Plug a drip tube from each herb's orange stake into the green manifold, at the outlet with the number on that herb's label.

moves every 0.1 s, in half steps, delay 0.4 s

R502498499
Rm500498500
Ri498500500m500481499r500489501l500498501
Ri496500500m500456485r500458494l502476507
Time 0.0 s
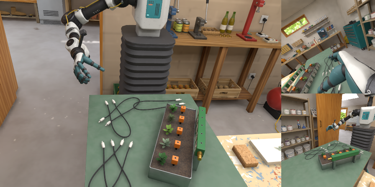C533 R460616468585536461462489408096t515488623i521606624m504606625r487607622l472604602e407596586

Ri495500500m502445462r502437467l506446496
Rm502459456r503450448l507439468
Ri498500500m502483469l505462455
Rl501489465
Rm500499494l500500486
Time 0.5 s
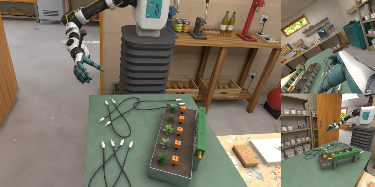C533 R460616468585536461462489408080t515488623i517606624m504561609r488562613l474576609e407596585

Rm500500496r500500495l501500495
Rl501501497
R499500498499500502500r500501497l500501497
R493502494499502504500l500501499
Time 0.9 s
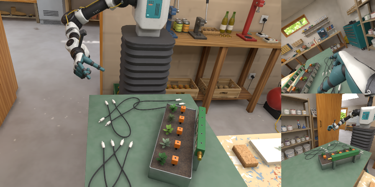C533 R460616468585536461462489408072t515488623i515605624m506544577r490540571l478538563e407596585

R487504488500504508500
R482506484499506510500
R475510480500508515500
R469514478499510516500
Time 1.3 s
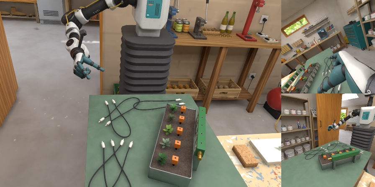C533 R459617468584537460462488408072t515488623i515605624m506544575r490540566l479539560e407596585

R461516476501510519500
R455518475502512523500
R450522473503512526500
R445526474504512528500
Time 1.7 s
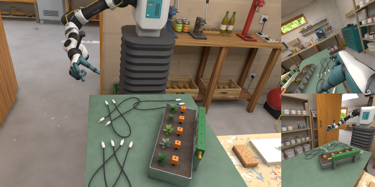C533 R455619464579543457459485410072t515488623i515605624m506544575r490541566l479539560e407596584

R442528477506510529500
R437530480510510532500
R434532483511508532500
R433536487513508533500
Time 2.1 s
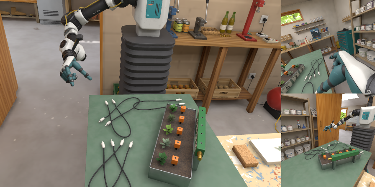C533 R443625459566557451455478413072t515488623i515606624m506544575r490541566l479539560e407597582

R434538491517504534500
R437540496519502535500
R439538501522498533500
R443540509524494532500
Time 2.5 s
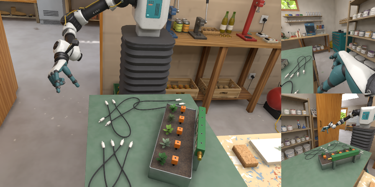C533 R431631455552571453455475414072t515488623i515606624m506544575r490541566l479539560e407596580

R448538514527488529500
R453536520530484527500
R462534524529480523500
R469532528529476521500
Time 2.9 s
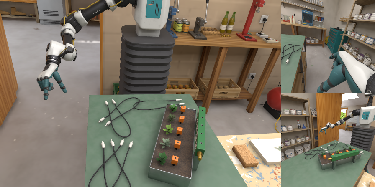C533 R415642456532588466462479410072t515488623i515606624m506544575r490541566l479539560e408597575

R477528529526472518500
R483522530525468514500
R491518533524464509500
R497512532521460506500
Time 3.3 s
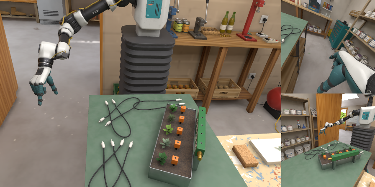C533 R406650461520597488477492403072t515488623i515606624m506544575r490541566l479539560e408596571

R504506530518458503500
R508502529513456499500
R513498529510456495500
R516494525506454493500
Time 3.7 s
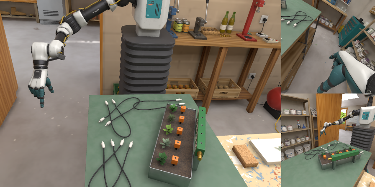C533 R403654467514599506497506400072t515488623i515606624m506544575r490541566l479539560e409595568

R517488521502454492500
R519486520501456490500
R520482518497458489500
R520482516493460488500
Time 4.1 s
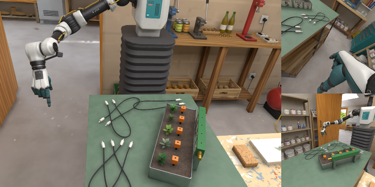C533 R405655474511598519532514406072t515488623i515606624m506544575r490541566l479539560e409594564

R518480516491462489500
R519480512491466489500
R518480509491468489500
R516480509491472489500
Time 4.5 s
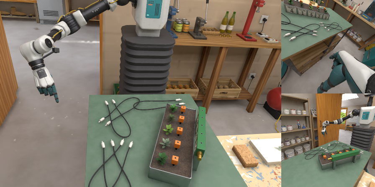C533 R409653477512597520559509420072t515488623i515606624m506544575r490541566l479539560e409593561

R515480506491476489500
R513482506490480491500
R511486505492484493500
R509488505493488494500
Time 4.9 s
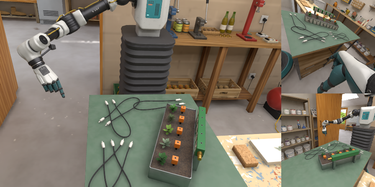C533 R412649479516597517576499435072t515488623i515606624m506544575r490541566l479539560e410592559

R507490504495492496500
hold
R503496503500498500500
hold
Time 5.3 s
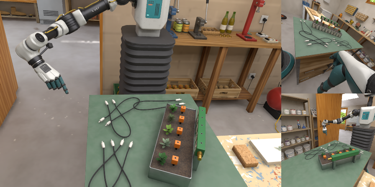C533 R414647479519597513583491444072t515488623i515606624m506544575r490541566l479539560e410591558

hold
hold
hold
hold
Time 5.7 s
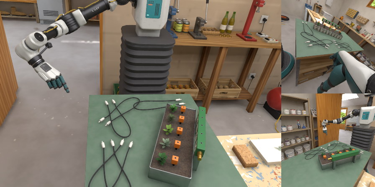C533 R414646479520597512584490446072t515488623i515606624m506544575r490541566l479539560e410591558

R503494503
R503492503
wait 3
B500503505
B500513519
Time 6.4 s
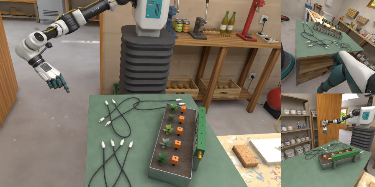C533 R414646479520597512584490446072t515488623i515606624m506544575r490541566l479539560e410591558

B499524536
B499530546
B499528543
R503496503 B499520529
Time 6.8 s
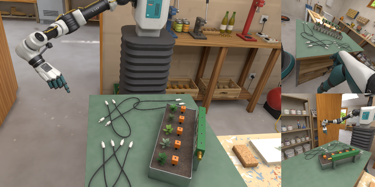C533 R418646477520597513585489448072t515488623i515606624m506544575r490541566l479539560e412591556

B500511516
B501510517
B502519532
B503527544
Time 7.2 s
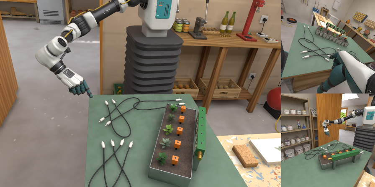C533 R447645469517597515591491459072t515488623i515606624m506544575r490541567l479539560e429591546

B503529546
B503523535
B502513518
B502509514
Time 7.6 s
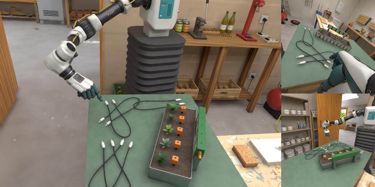C533 R458647464518597516593489465072t515488623i515606624m506544575r490541567l479539560e436591541

B504515526
B506524541
B508529547
B507525540
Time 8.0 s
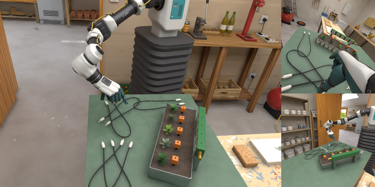C533 R483646460515597518596490474072t515488623i515606624m506544575r490541567l479539560e454591533

B505516524
hold
hold
hold
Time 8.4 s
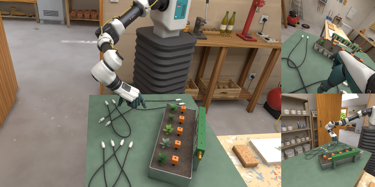C533 R513646455512597520599490486072t515488623i515606624m506544575r490541567l479539560e473591524

hold
hold
hold
hold
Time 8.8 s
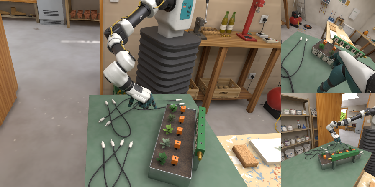C533 R513646454513597520599490487072t515488623i515606624m506544575r490541567l479539560e477591523

hold
hold
R484484512502494501500t500506502i500494502
R470476525501488502500t500512501i500489501
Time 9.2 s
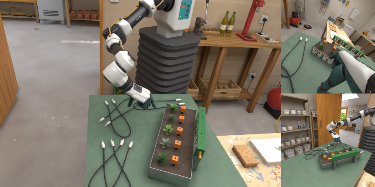C533 R515646454512597520599490487072t515488623i515606624m506544575r490541567l479539560e476591523

R447494541503480503500i500488501
R428524556507474504500t500510499i500489496
R417538565508470507500t500509494i500488488
R412536568510468509500t500512488i500487483
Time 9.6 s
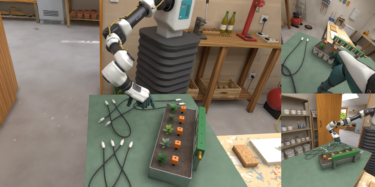C533 R512644456511597521599491491063t515494625i515599626m506544575r490541567l479539560e474588524

R410534566510466509500t501512484i501489487
R412538566512466510500t501510488i501490494
R415534569512468510500t501512493i501490498
R417528572510468509500i501494499
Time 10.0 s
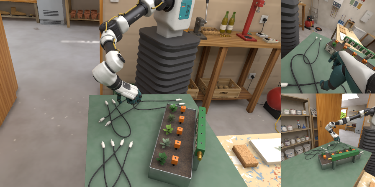C533 R496650468503596527599495510039t515509619i516581614m506544575r490541567l479539560e470586526

R428530562506472508500t501510499i501495500
R446538549505478506500t500500499i500498500r500500499l500500499
R474540532503486503500t500504498i501491497m500500497r500500497l500500498
R496536515t500499500i500498500m501500500r500499500l500500499
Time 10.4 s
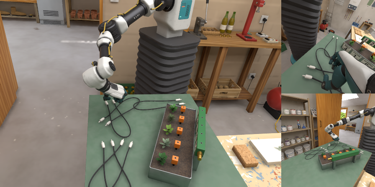C533 R478658481491594533595498532019t517523607i517569607m506544575r490541567l479539560e469587528

R506520508501498502500t500502501m500500501r500500501l500500501
Rt500501500i500499500m500500501r500500501l500500501
R503496503t501509497i502491496m500500498r500501498l500500499
Rt500502499i500498499m500500499r499500500l501500500
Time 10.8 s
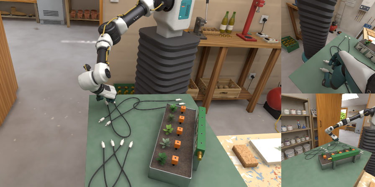C533 R470666488485593534591500542011t517527605i518563606m506544573r490540565l479539559e471592530

Rt500499501i499504502m500500501r500500501
R501504502l500500501
R501520504
R501528504500498500500
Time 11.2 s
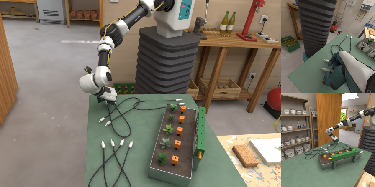C533 R470667488484593534591500542004t517532604i519559605m506543573r490541565l479539559e472593530

R499524502
R498516499
R498510501
R499506502
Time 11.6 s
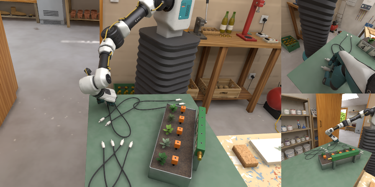C533 R470671488484593534591500542011t517529606i517565608m506543574r490540566l479539560e475596529

R501504504
hold
Ri500499500
Rt500499501
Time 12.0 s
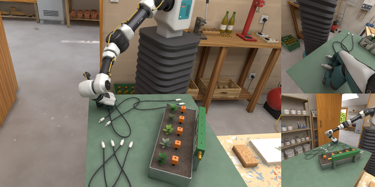C533 R469674487484593534590500543010t517529606i518565608m506543574r490540566l479539560e481598525

Rt500499502i500499501
hold
hold
R502500507
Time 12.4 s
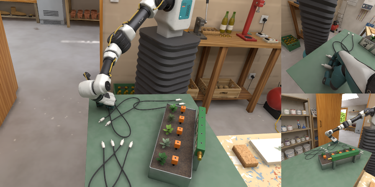C533 R469674487484593534590500543010t518529605i518565607m506543574r490540566l479539560e482599524

R502498507t499498502
hold
Ri499500501
hold
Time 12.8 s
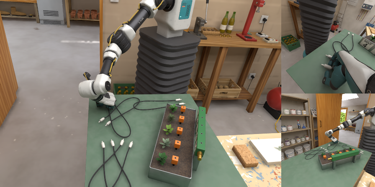C533 R469674487484593534590500543010t518530606i518565608m506543574r490540566l479539560e482599525

hold
Rt500504500i501495500
hold
Ri501495500
Rt499503500i500495500
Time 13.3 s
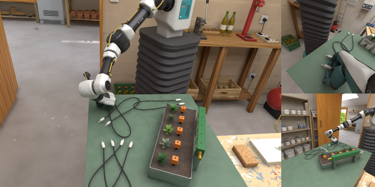C533 R469674487484593534590500543010t518529606i517565608m506543574r490540566l479539560e481598525

Ri500495500
Rt500498500i500499500
Rt501506497i502493496m500500499r500500498l500500499
Rt502515492i503486491m500500497r500500497l501500497
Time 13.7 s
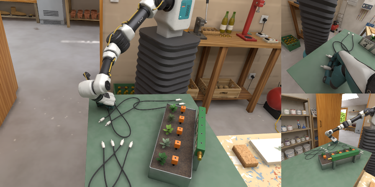C533 R468674487484593534590500543004t518533606i518560608m506543574r490540566l479539560e481598525

Rt502521488i504482487
Rm500500497r500500497l501501497
Rt502521488i504481488m500500497r500500497l501500497
Rm500500497
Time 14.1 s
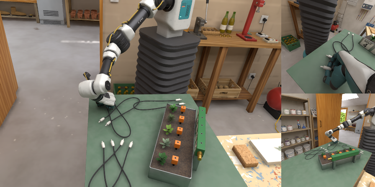C533 R469674487484593534590500543001t518534605i519556607m506544573r490540565l479539559e481599525

Rm500500497r500500497l500500498
Rt502520487m500500497l500500498
Rm500500497r499500497l500500498
R503494505
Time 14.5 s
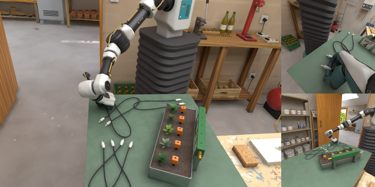C533 R469674487484593534590500543000t519535606i519556607m507544569r491540561l480539555e481598525

R498484501498502499500m500500497r500501498l500501498
R495468496496502499500
R505446491491500495500t501517490i504483490m500501498
R525432486488496490500t501512493i503487493m500501498r499501498l500501499
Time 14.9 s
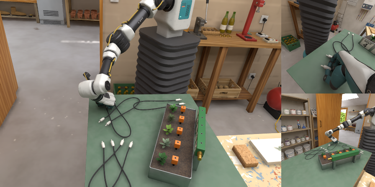C533 R469674487484593534590500543000t519535606i519556607m507544566r490540558l479540553e481598525

R555434483483490480500t500511494i502489494
R579446477479488471500t501513492i503487492m500501499r499501499
R594460471474486468500t501516490i503485490r500502500l500501500
R598468464470486466500t502518489i504483489
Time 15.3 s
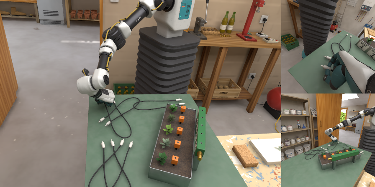C533 R469668485486594530590500543000t518535606i519556608m507544563r491541557l479541551e475595527

R598472464466486467500t502520487i504481487m500500501
R599468466466488467500i504480486
R596464471465488469500
R598462476465490469500
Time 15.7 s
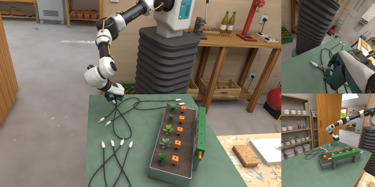C533 R487658478504599512584490553001t518535606i519556607m507545562r490543556l478542551e466584530

R597462480466492467500
R599460483466494465500
R598460485466496465500
R598462485464498467500
